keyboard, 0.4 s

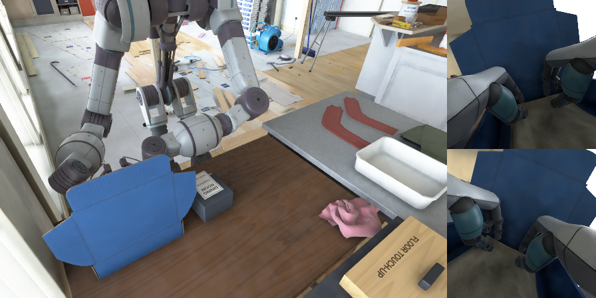R -265 689 444, 44 86 -26, 50 -48 -72, 5, tips 21 40 153, 24 76 155, 9 55 93. L -190 687 490, -4 81 -59, -50 49 71, 5, tips 21 -40 153, 24 -76 155, 9 -54 93. Base. Camera 736, 2 61 79, 100 -3 0

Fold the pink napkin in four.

R> a1 r13 L> r13 w1 x1
